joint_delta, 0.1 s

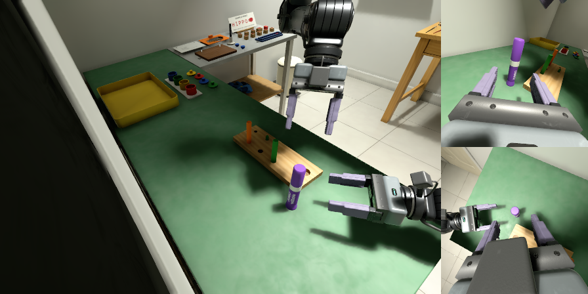R joints -10 21 -49 128 13 -75 5, 322 -10 237, 43 31 -85, 59 -81 1, 70. L joints -22 12 -4 78 -53 22 159, 309 84 95, 57 -81 -14, -82 -58 0, 70. Torso joints 584. Base. Camera 674 212 535, -38 -64 -67, -82 56 -8

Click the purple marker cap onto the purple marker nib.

done
